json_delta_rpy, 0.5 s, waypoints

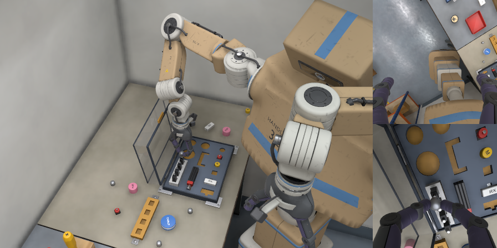R 123 -448 101, 0 0 -100, -15 99 0, 13, tips 0 -14 146, 0 16 146. L 377 143 581, 2 0 -100, 0 -100 0, 126, tips 0 75 146, 0 -74 147. Base. Camera 766 337 1275, -46 -53 -71, -75 66 -1

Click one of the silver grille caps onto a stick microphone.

{"right": {"position": {"x": -2.0, "y": -1.4, "z": -17.1}, "rotation": {"roll": 0.0, "pitch": 0.1, "yaw": 0.0}, "grip": 0.00, "thumb": {"thumb_x": 0.0, "thumb_y": 9.7, "thumb_z": -3.6}, "index": {"index_x": 0.0, "index_y": -14.1, "index_z": -5.6}}, "left": {"position": {"x": -0.1, "y": 0.1, "z": 0.0}}}
